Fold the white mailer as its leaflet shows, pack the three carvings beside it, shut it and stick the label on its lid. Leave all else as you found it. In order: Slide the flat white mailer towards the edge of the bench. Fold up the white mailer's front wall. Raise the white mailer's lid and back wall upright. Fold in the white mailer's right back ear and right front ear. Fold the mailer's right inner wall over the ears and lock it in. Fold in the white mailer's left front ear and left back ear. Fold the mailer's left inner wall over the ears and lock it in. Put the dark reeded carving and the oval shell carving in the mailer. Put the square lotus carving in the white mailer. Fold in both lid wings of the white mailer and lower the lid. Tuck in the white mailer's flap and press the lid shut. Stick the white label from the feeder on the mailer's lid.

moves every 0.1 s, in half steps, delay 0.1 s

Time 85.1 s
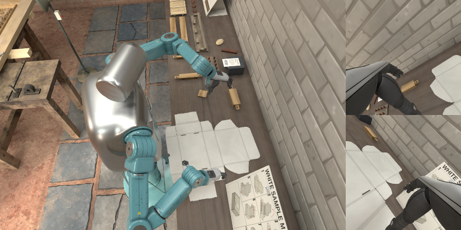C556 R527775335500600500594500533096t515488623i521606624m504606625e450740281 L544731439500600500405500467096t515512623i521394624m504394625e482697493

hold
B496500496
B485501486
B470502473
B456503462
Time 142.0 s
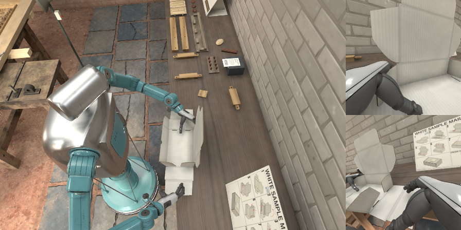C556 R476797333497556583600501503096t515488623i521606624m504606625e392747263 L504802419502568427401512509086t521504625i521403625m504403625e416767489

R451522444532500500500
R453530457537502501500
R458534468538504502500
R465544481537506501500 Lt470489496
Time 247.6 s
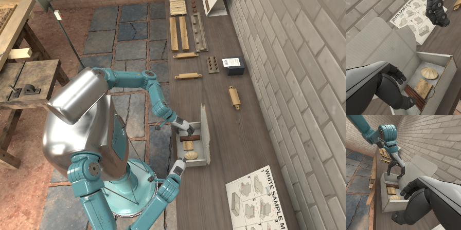C556 R487766349491595531554478581048t515515624i521578626m504578625e429741263 L495777402507600500404507528048t515485625i521422625m504422626e445747475

R527476532498466484500 L472486527501536494500
R527476532498468484500 L477484526501538494500
R526478530500468483500 L490480527501538494500
R526478530500468483500 L502478530500536493500
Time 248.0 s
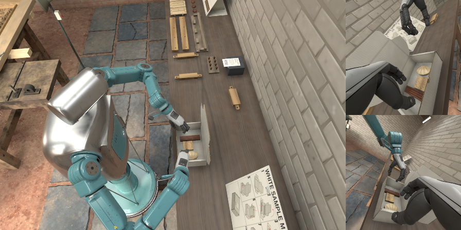C556 R493762355495596529530474592048t515515624i521578626m504578625e440745271 L490774407512599498416511553048t515485625i521422625m504422626e439744487

R526478530499468481500 L509476530500536493500
R527478532497468482500 L512474531501536494500
R526478530498468484500 L512474531501536494500e485458535
R526476530500468483500 L513474532500536493500
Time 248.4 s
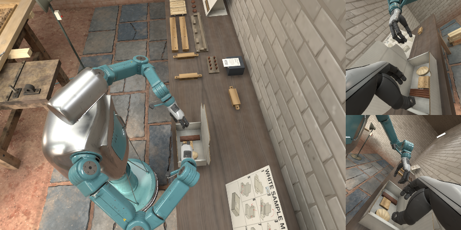C556 R499757362501596527503473596048t515515624i521578626m504578625e450744281 L492769414516599495433515573048t515485625i521422625m504422626e435737496

R527478528500468483500 L513474532500536493500
R529480524498468484500 L512474531501538492500
R534484510497468482500 L512476531501538492500
R538488495497468482500 L512476531501536494500
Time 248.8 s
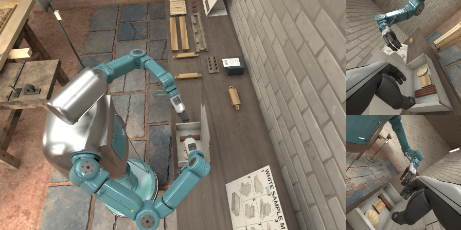C556 R505753367506596528477474594048t515515624i521578626m504578625e459741291 L494763420520598491456517588048t515485625i521422625m504422626e432730502

R541490486500468483500 L512474531501536494500
R542490483500468483500 L513474530501538492500
R542492483499468481500 L512474531501538492500
R542492483497468482500 L513474530500538493500
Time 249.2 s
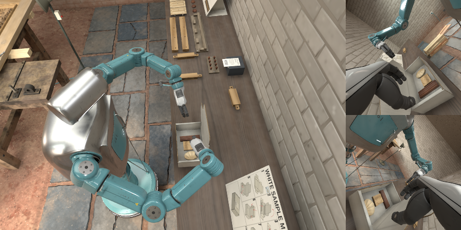C556 R514750364511595530453479586048t515515624i521578626m504578625e466735298 L497758427522597486482519597048t515485625i521422625m504422626e432727503

R539492482498470484500 L517476525500536493500
R534492486500474486500 L524482517503536493500
R520496491499484491500 L532486507503538493500
L537488501501538492500
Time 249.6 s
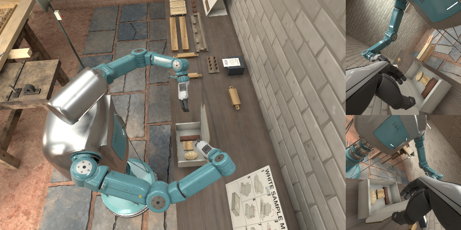C556 R521749361515594532434485574048t515515624i521578626m504578625e471727305 L502753431522596480509518598048t515485625i521422625m504422626e436726500

L540488498501536492500
L542490497501536492500
L541490496503536493500
L539490497503536493500
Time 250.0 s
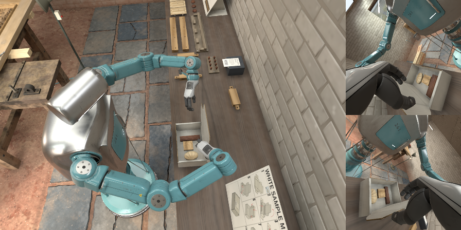C556 R522749361515594531434486573048t515515624i521578626m504578625e471726306 L510751430521594474536517592048t515485625i521422625m504422626e447724489

L538490498501534492500
L533492499501528492500
L522496499502516496500
hold
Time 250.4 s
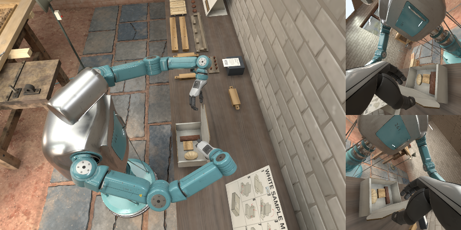C556 R522749361515594531434486574048t515515624i521578626m504578625e471726306 L517749430519594470557514581048t515485625i521422625m504422626e457718475

L501500502
hold
L500500500500500500500
hold
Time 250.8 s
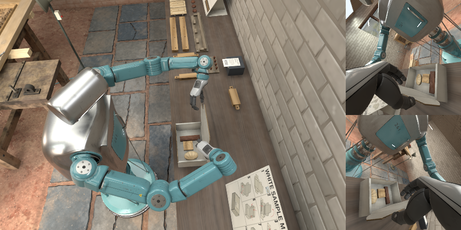C556 R522749361515594531434486574048t515515624i521578626m504578625e471726306 L517749430519594471557514581048t515485625i521422625m504422626e458717473

R506504505 L508504497
R518510512 L520510491
R522520514500504500500 L524522488500498500500
R515532511500510500500 L518532490500490500500
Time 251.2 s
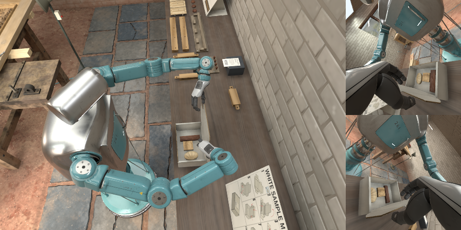C556 R524750362515594531434486574048t515515624i521578626m504578625e472725308 L520750428519594470557514581048t515485625i521422625m504422626e459716469

R506534508500520497500 L507534493500480500500
R500526507500530497500 L501528494499470498500e475534554
R496516505499536498500 L497518495500466497500
R491510504499536498500e476532451 L491510494500464497500
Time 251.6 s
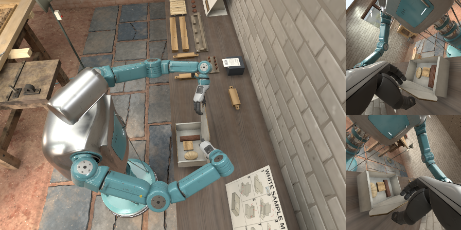C556 R525756364521594528447487584048t515515624i521578626m504578625e470730306 L522756427524594474544514589048t515485625i521422625m504422626e458720472

R488506504500536497500 L488504494500462497500
R486504505500538497500 L488504494500462497500
R487502506499538496500 L488502494502462496500
R489504508498538497500 L489504491502462496500m499500500
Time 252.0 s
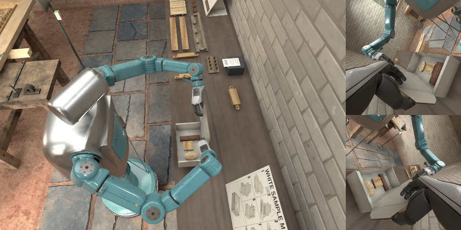C556 R523757365530593520471489595049t513514624i521578626m504578625e465737297 L520757426532593483518512598049t514485624i521422625m505422625e450725485

R490504510498538497500t503501501m500500501 L490504490502462496500
R490504510497538495500 L489504488502462496500m499499500e478492528
R489506512495536493500t504502500 L491506487504464495500t503499500
R489508515496536491500t505503500m499502501 L491506484507464493500t504499500
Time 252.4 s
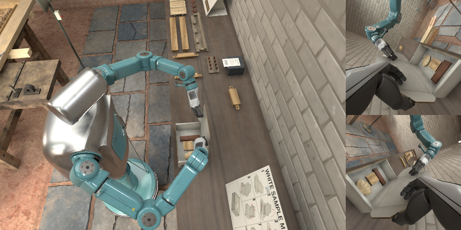C556 R521757366537592509497491600048t513514625i521578626m505577625e461739291 L518758425538592495492509599048t513485624i521422625m504423625e444726492

R490510517495534489500 L492508481509464489500
R491510519492534486500m499504501 L493508480510466486500m499497501
R492510520490532485500t504502500 L495508479510468486500t504498500
R493508522491530487500t504502500 L497508478509470489500t504498500m499496501
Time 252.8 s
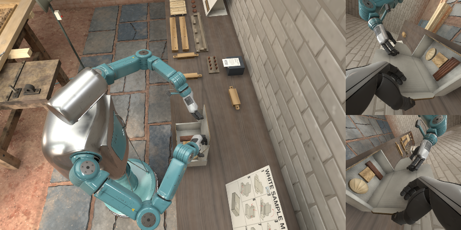C556 R519759369546589495521495598048t515515625i521578626m504577625e459742291 L516759421545589511469504595048t514486624i521422625m504423625e443724494

R493508522491516487500m499504501 L495506479509484489500
R489506520492494489500 L491506480509506489500t504498500
R487506516493478490500t503502500m499504500 L490506482509522491500
R488506514495470493500 L490506485505528494500m500499500
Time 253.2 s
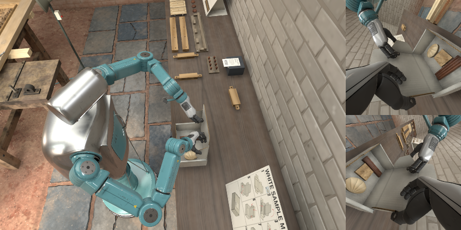C556 R517759373554584487525499597050t517514625i521578626m504580626e460744295 L515760417552583518465501594050t516486624i521422625m503420626e444726492

R490504510498476497500m500499500 L492504489502524496500m501501500
R496502505499488498500t500504500m501498500 L497502495t501496500m501502500
Lt500496500
Rt499504499
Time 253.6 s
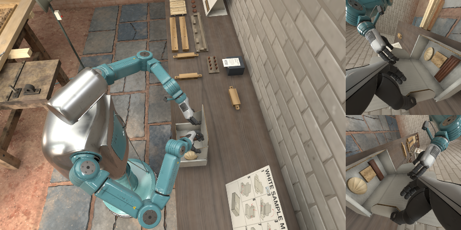C556 R516760375557582493512500599050t517514625i521578626m504580626e459743293 L513760416556582513477500597050t517486624i521422625m504421626e444726493

Rt499505499 Lt500496500
R497502500500498500500t499501500i500495500m500494500 L499502498500502500500t499499500i500505500m500506500
R493502500500492500500t499500500 L493502497500508500500t499500500
R492502499500486500500i500495500m500494499 L489504498500514500500i500505500m500506500
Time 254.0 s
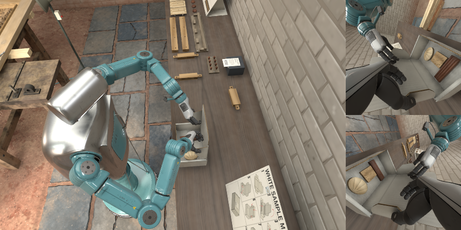C556 R515760375557582494510500599047t515514624i521576626m504576626e459743293 L513760415556582512478500598047t516486625i521424625m504424626e444726493

R493502500500484500500t500501500i500494500m500494500 L492502499500514500500i500505500m500506500
R496502498500486500500t500501500i500494500m500494500 L494502499500514500500t500499500i500505500m500506500
R497500500500490500500i500494500m500495500 L497500500500512500500i500505500m500506500
R499500498500492500500i500494500m500494500 L498500501500508500500i500505500m500506500e499490506
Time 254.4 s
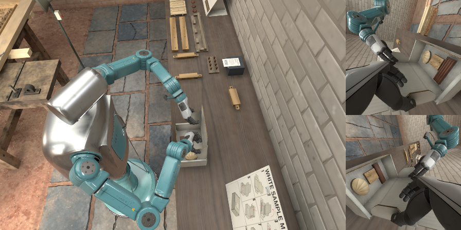C556 R514760374558582500500500600042t515512624i521569626m504569626e458742290 L511760415557582507489500599043t514489625i521430625m504432626e442725494

Ri500494500m500494500 Li500505500m500506500
Ri500494500m500494500 Li500505500m500506500
Ri500494500m500494500 Li500505500m500506500
Ri500494500m500494500 Li500505500m500506500
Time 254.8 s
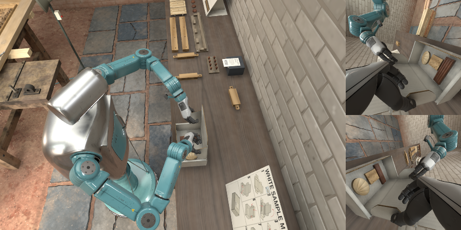C556 R514760374558582501497500600035t515511624i521562626m504562626e458742290 L511760415558582505491500600037t514489625i521436625m504439626e442724495

Ri500494500m500494500 Li500505500m500506500
Ri500494500m500494500 Li500506500m500506500
Ri500493500m500494500 Li500506500m500506499
Rt501506500i500498499m500499499 Li500506500
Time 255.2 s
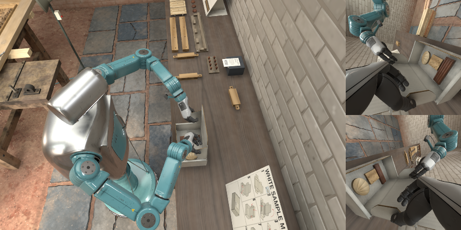C556 R514760374558582501497500600028t515511624i521555626m504555626e458742290 L511760415558582505491500600030t514489625i521443626m504446626e442724495

Rt501512499i499496497m500499498 Li500506500
Rt501519498i499493496m500498498 Lt501490499i500503498
Rt502522497i499491496m500496498 Lt501484499i500505497m500503499
R500500500 L500500503t502478497i499507496m500505498
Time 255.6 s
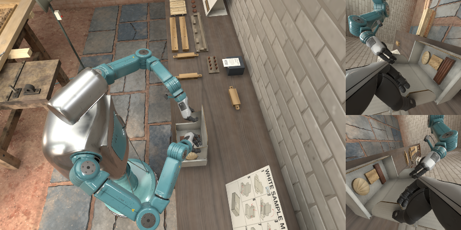C556 R514760374558582501497500600014t515521624i521548623m504552624e458742290 L511760415558582505491500600022t515486624i521449625m504449625e442724495

R499500496t501516496i499492498m500494498 L499500506t502480496i499507496m500505497
R500500490m500494499 L499500508t502482496i499509497m500507498
R501500487t501512497i499492498m500494500 L498500511t501486497i500507499
R501500487t501513497i500490496m500495500 L499500513i500507499m501504500
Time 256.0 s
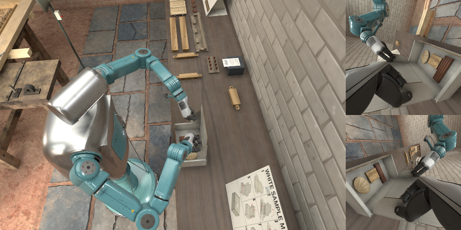C556 R514760373558582502497500600000t516529623i519544623m504545622e458742289 L511760417558582505491500600000t516471623i520456622m504456622e442724496

R502500489t501514497m501496500 L500500510t501487497i499509497
R501500492t501510498i501494497m500499500 L500502507t501485496i499509495
Ri501496498 Lt501484496
Lt502483495i497505497
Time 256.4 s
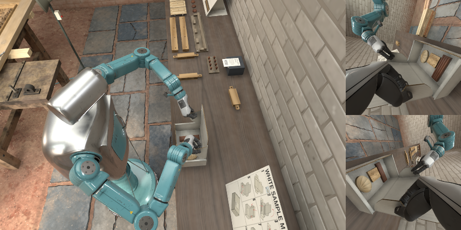C556 R514760371558582502497500600000t515529624i519542622m504543623e457742287 L511760419558582505491500600000t515472624i521459622m505458623e440723497

Lt502482495
Lt503482495
hold
R497504500499500498500 L497504500
R490510500501498494500 L492510499499500496500
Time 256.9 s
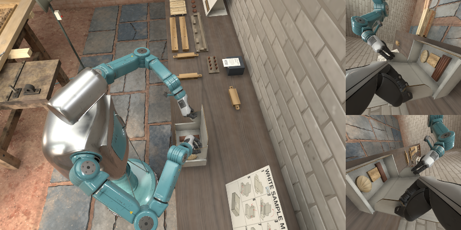C556 R514760371558582501497500600000t515529624i520543623m504543623e457742287 L511760419558581506491500600000t515472624i522460622m505458623e440723497

R480514499500498490500 L482516495500498490500
R474520498500500486500t502512497i500494497m501498499 L474520494502498486500
R470526499500500483500t502514496i500492496 L469526495502500482500
R466532500502500479500t502516496i500491496m501497499 L465532495502502479500
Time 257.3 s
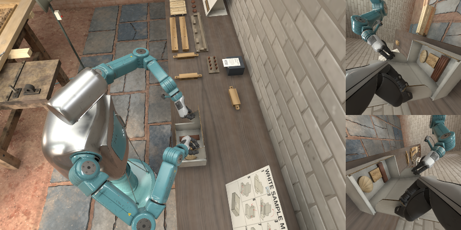C556 R510762370563577502497500600000t515529624i520542623m504543623e454744284 L507762419563578507489500599000t515472624i522460622m505458623e437726499

R463538499501500477500 L462540495503500476500t504482495
R463544496500500476500 L462546495503500476500
R469548497502500474500 L465550495502500474500
R470550499503500473500 L469550497502502474500
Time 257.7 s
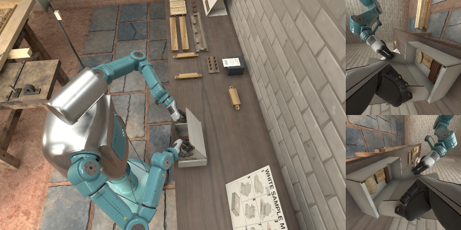C556 R503768370575566502497500600000t515529624i519542623m505543623e445751280 L500768418575565508489500599000t515472624i522460622m505458623e430734502

R474548498502500474500 L473550497503502476500t505482495
R480544499501500477500 L480546497502500479500
R486538500500500483500 L486538498502500482500
R491528501499500488500 L492530499501500487500
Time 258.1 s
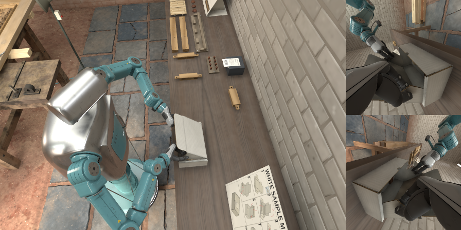C556 R498777370586551503497500600000t515529624i519542623m505543623e433759278 L495777418586551509490500599000t515472624i522460622m505458623e421745501

R496516501500500493500 L496518498500500493500t506481495i497505497
R498508501 L499510498500500497500
Rt503516495i500491495
hold
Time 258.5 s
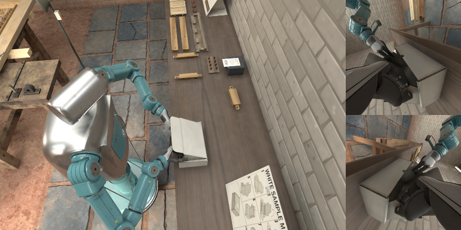C556 R497781370589545502497500600000t515529624i519542623m505542623e428762279 L494781417589545509490500599000t516472624i522460622m505458623e417750501

Rt503515495
R500500500t501507498i499495498m500499499
R499500498t499500500i498500500m500501500
R499500496t499499500i499501500
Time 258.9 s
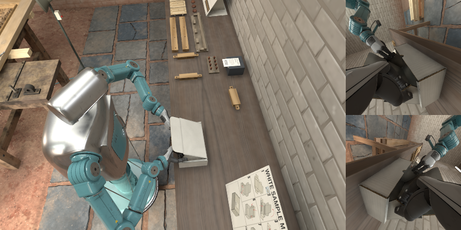C556 R497781370589545503497500600000t515529624i521543623m505542623e428762279 L494781417589545509490500599000t516472624i522460622m505458623e417750500

R498500494t500499500i499502500m500502500
R493496493t500499500i500503501m500503500 Lt507482495i497506497
R484490494t500498500i499507502m500504500
R475484493500498500500t500493500i499521502m500514502 Lt507481494m500502498
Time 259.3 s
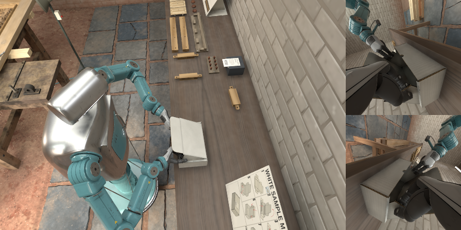C556 R496781369589546503497500600002t515526624i519542622m505545623e427761278 L494781417589545509490500599000t516472624i522459622m505458623e417750501

R469482490t501489500i500533502m500519502
R466484487500496500500t501486500i501527501m500521501
R467484484500492500500t500484500i501522500m499520501
R478488472500488500500t500483500i502518500m499519501
